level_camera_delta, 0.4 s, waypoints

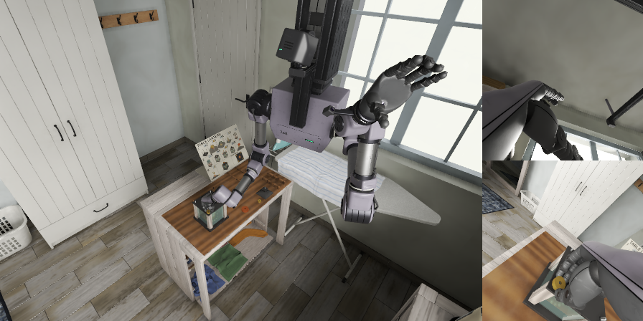R -183 1148 1028, 0 100 1, -76 -1 65, 16, tips 10 30 124, 22 61 125, 5 60 125, -12 43 56, -28 40 51. L 295 196 458, -10 -25 -96, -35 91 -20, 96, tips 15 12 123, 26 -105 124, 5 -106 125, -16 -106 122, -40 -102 103. Base. Camera 1322, 0 61 79, 100 0 0

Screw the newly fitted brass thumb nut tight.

R499500499500500500501t500499500i500501500m500501500r500499501l500500500 L500500500
